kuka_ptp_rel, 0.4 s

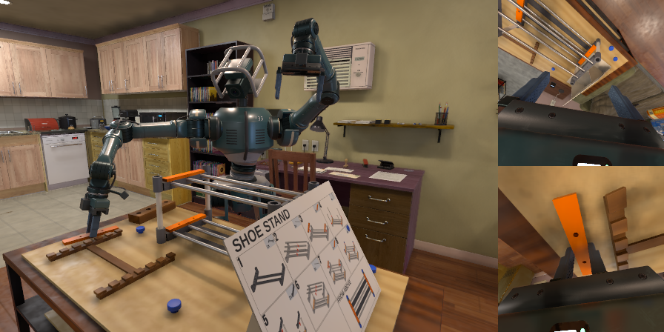R joints 95 79 -116 85 -101 62 -115, 437 -565 27, 14 -20 -97, 81 59 0, 26. L joints 120 17 -77 54 -81 104 -157, 557 100 470, 29 -18 -94, 35 93 -7, 110. Torso joints 385. Base. Camera 1394 -166 436, -97 14 -20, 14 99 0

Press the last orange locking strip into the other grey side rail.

R: PTP_REL {A1 1.47, A2 0.98, A3 1.06, A4 1.26, A5 -0.28, A6 2.47, A7 -0.24}
R: GRIP(0.9)
L: PTP_REL {A1 0.01, A2 0.09, A3 0.03, A4 0.14, A5 0.02, A6 0.01, A7 0.06}
